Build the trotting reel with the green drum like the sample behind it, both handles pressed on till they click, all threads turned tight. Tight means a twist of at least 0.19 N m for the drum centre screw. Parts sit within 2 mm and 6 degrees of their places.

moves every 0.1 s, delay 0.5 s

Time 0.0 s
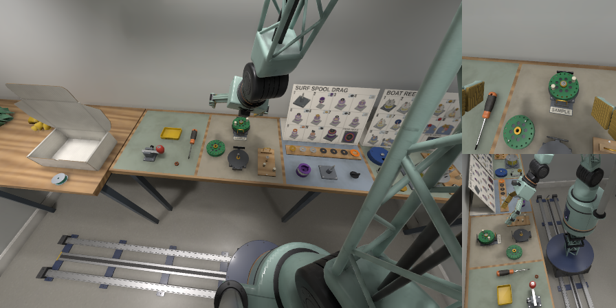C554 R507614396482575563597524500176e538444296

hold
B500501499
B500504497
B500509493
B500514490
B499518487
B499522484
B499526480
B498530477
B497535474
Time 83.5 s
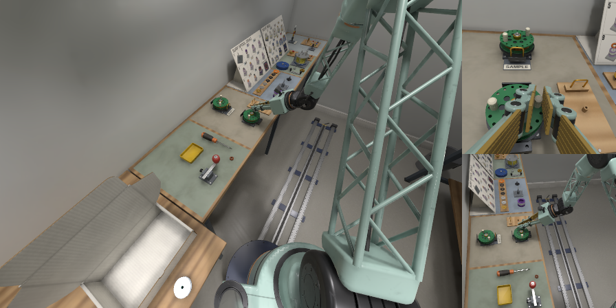C554 R541658455442560555569500572013e581497368

hold
R500504500
R500500500
R500499500
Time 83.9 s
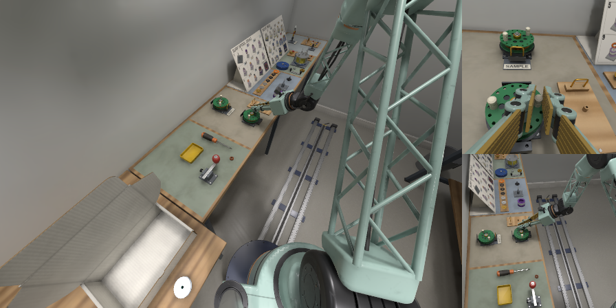C554 R541659455442560555569500572013e582498368

hold
R500500500
R500502500
hold
hold
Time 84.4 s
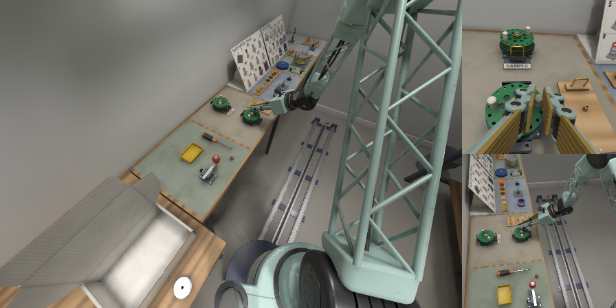C554 R541659454442561555569500572013e581497368

R500500500
hold
hold
hold
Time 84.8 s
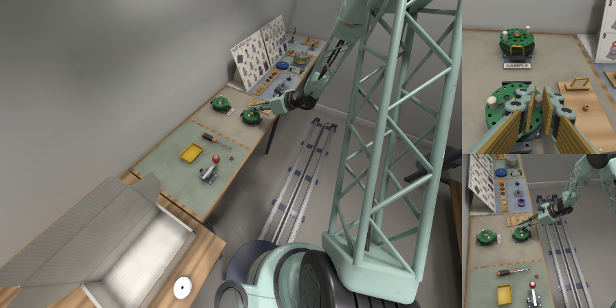C554 R541659455442561555569500572013e581497368

R500500500499499500510
R500500500500499500509
hold
hold
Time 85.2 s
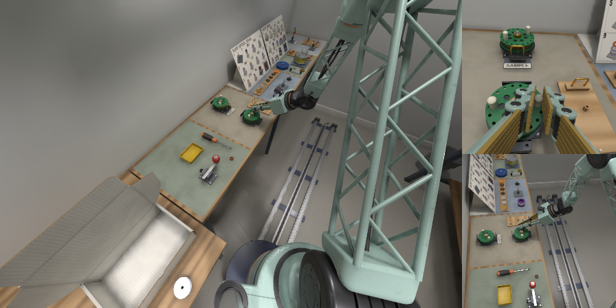C554 R541659455442561554569500573013e581497367

hold
hold
R501496500499501500500
R502486499
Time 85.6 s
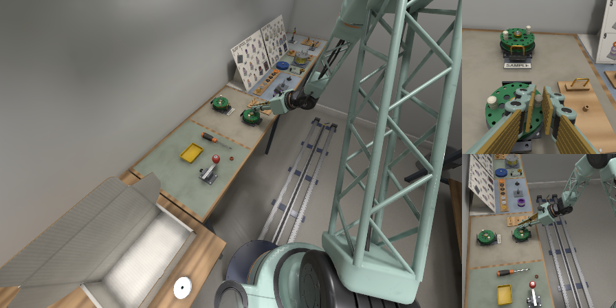C554 R541659454442561554569500573015e581497368

R504477504500499500532
R508475518500497500500
R511482533500495500500
R513493545500493500500
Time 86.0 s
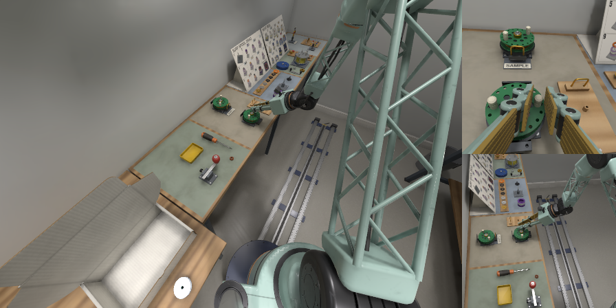C554 R541659454442561555569500572022e581497367

R513506549500491500500
R510517545500491500500
R505522535501493500500
R500523522502496500500
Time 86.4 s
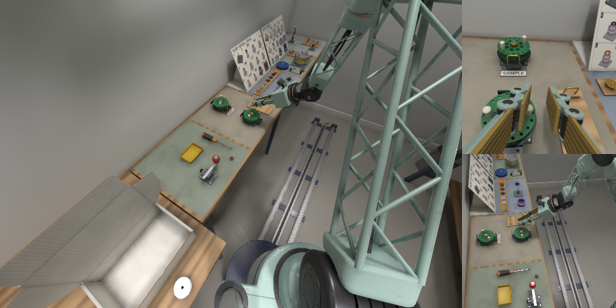C554 R543650460441561553567500574036e582492364

R498519511502498500500
R498510503
hold
hold
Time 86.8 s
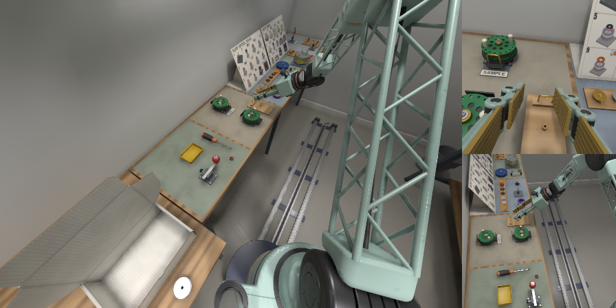C554 R548653479435563543556502583054e586504372

R500500500501501500500
hold
hold
R497503502
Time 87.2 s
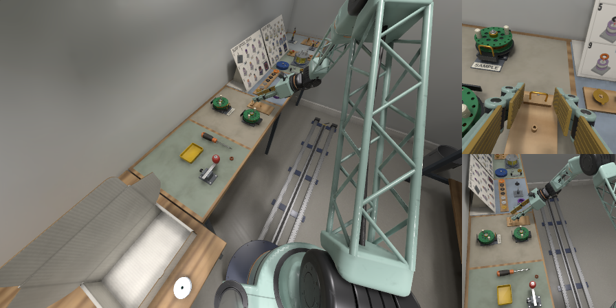C554 R548660483433562540552501585054e588514378

R495507503
R493511505
R492512505500501500500
R493511504
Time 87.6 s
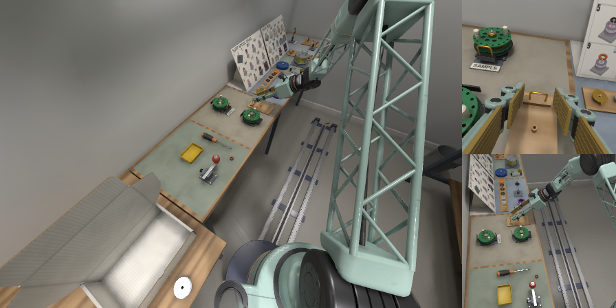C554 R548660483434562542553500585054e588514378

R496507503
hold
hold
R500500499500500500466
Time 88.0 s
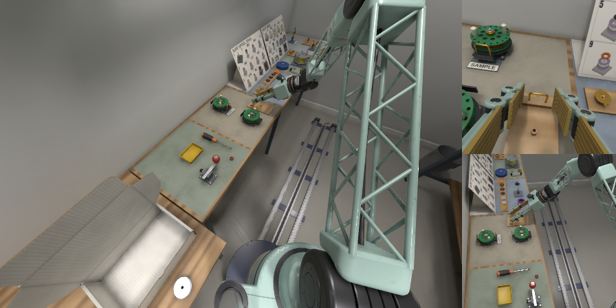C554 R546663485434562542553500585054e587516379

hold
hold
hold
hold
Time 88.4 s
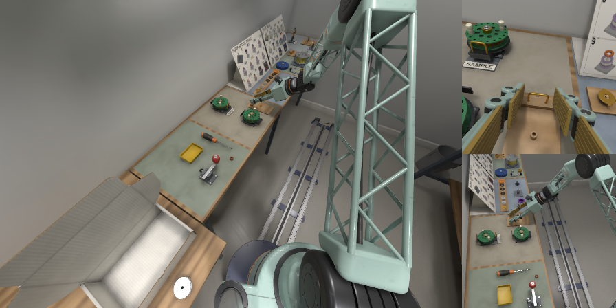C554 R544666486434562542554500584054e585519381

hold
hold
hold
R501494500
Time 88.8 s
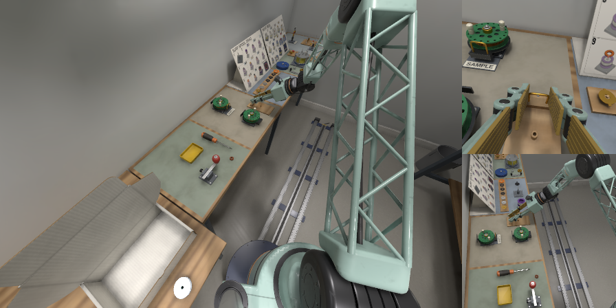C554 R544666486434562542554500584036e585519381

R501487499
R504477492500500499500
R509472483499500498500
R516478468498499498500
R521490458497499498500
R524497452497499498500
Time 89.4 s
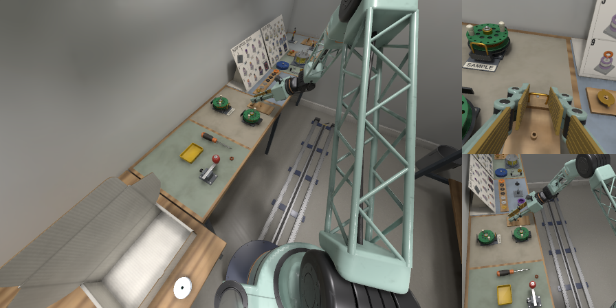C554 R544664486434562542554500584036e586518380

R523498450497498498500
R517500448497498498500
R507502448496498499500
R492503451497498499500
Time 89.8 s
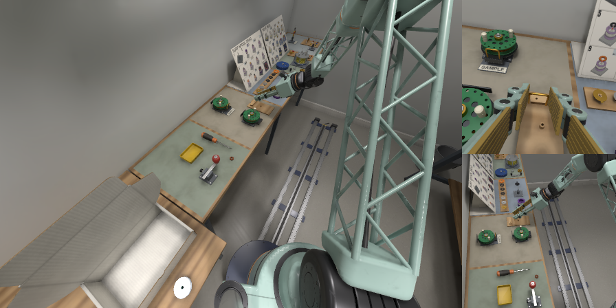C554 R549654476436564543555499584035e587507373

R481506458
R479509473
R484510485
R490510494
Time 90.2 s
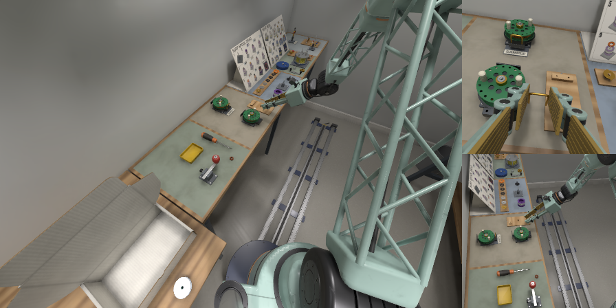C554 R558654454438566542555499583035e593496364

R494508499
R497505500
hold
hold
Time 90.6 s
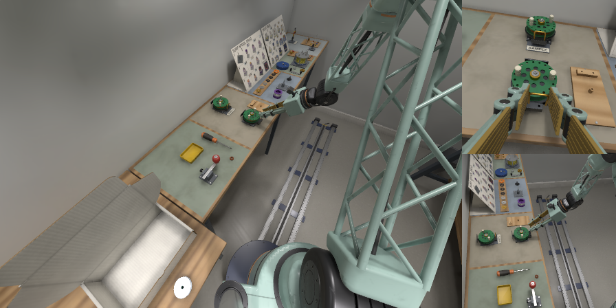C554 R552656439439567541555499584035e591490360

hold
hold
R501501500
R501502500
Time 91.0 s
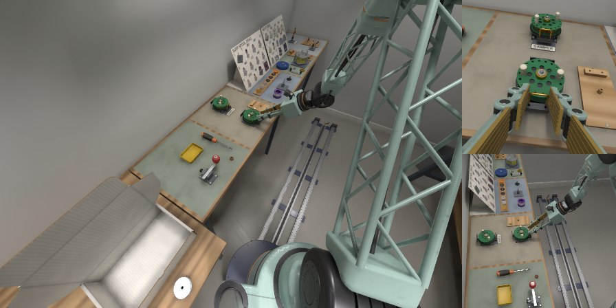C554 R549659438438568539554500584035e590493362

R501503500500501501500
R501504500
R501505500
R500507500
R500507500
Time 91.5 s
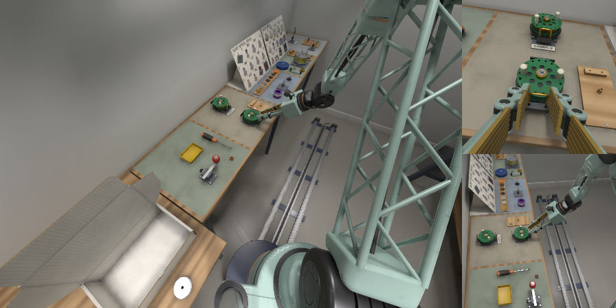C554 R550659438438568539554500584035e590493362

R500506500
R501504500
hold
hold
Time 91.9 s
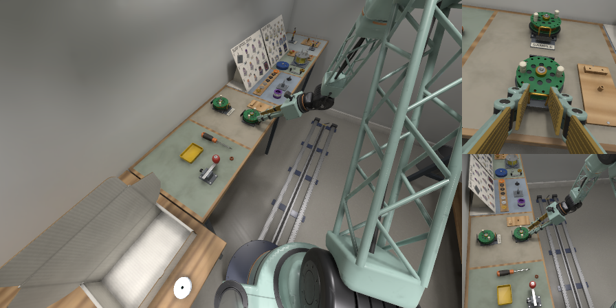C554 R550661438437567540554501584035e591494363

R500500499
hold
R500500500500500500516
hold
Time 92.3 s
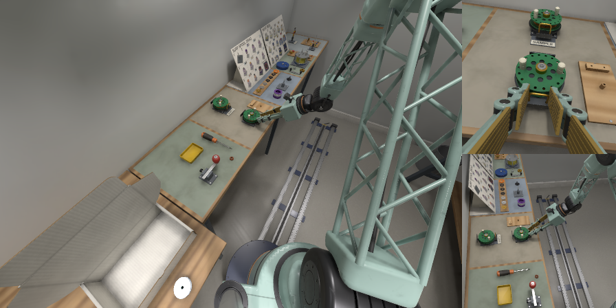C554 R550663438437567540554501584035e592496364

hold
hold
hold
hold
R500499499
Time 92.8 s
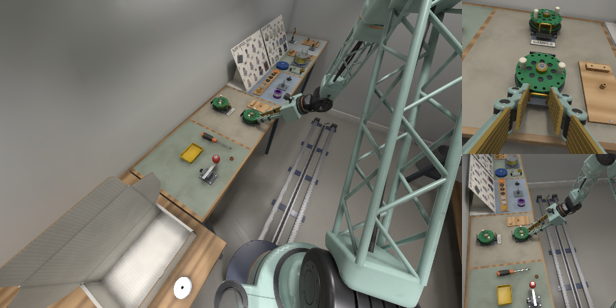C554 R550664438437567540554501584035e592496364

R503494498
R506486496
R511475493
R516466490
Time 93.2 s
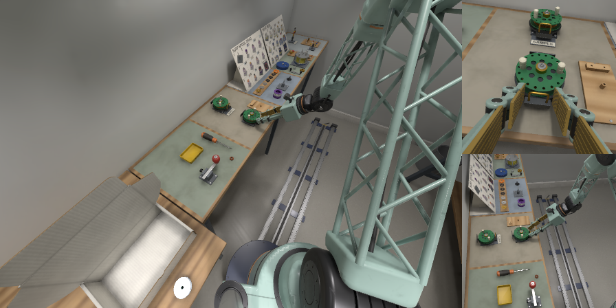C554 R550664438437567540554501584052e592496364

R520459487
R521458486
R517465489
R512476492
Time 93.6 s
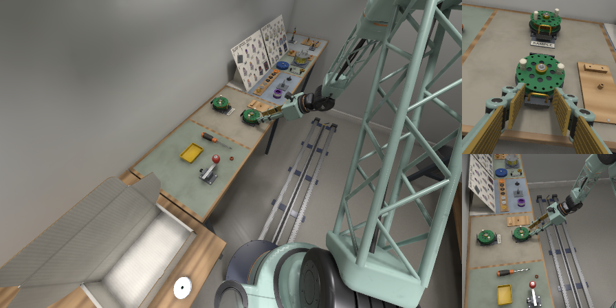C554 R551660437437567540554500584052e592494362

R505489497
hold
hold
R500501500
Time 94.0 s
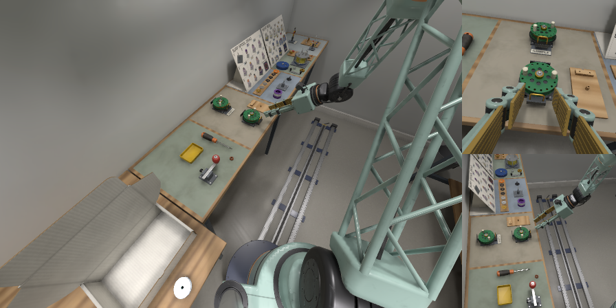C554 R559644432438567541555500583052e595481349

hold
hold
hold
hold
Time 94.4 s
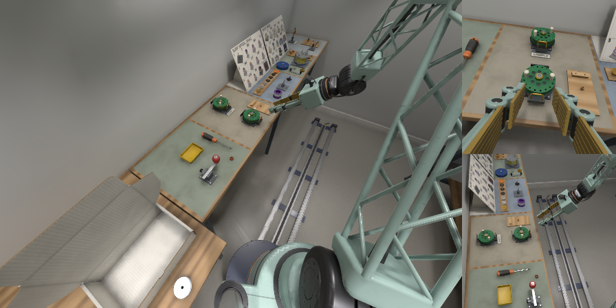C554 R563637430438567540555500584052e596476344

hold
hold
hold
hold
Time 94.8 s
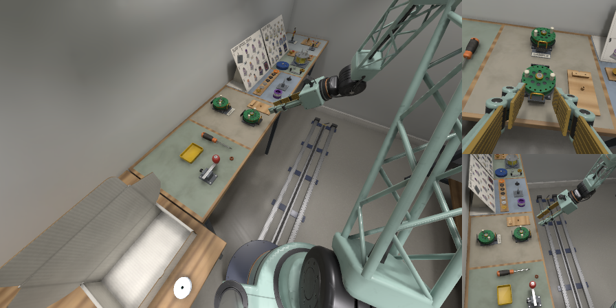C554 R563637429437567540554501584052e596476344

hold
hold
hold
hold
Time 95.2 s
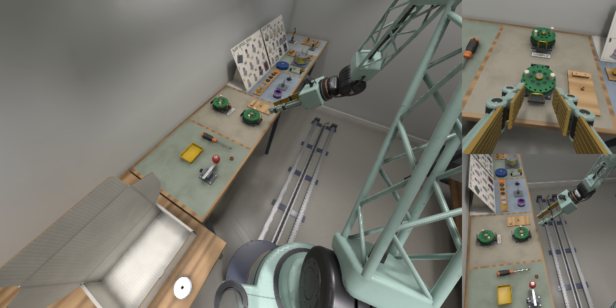C554 R563637430437567540554501584052e596477344

hold
hold
hold
hold
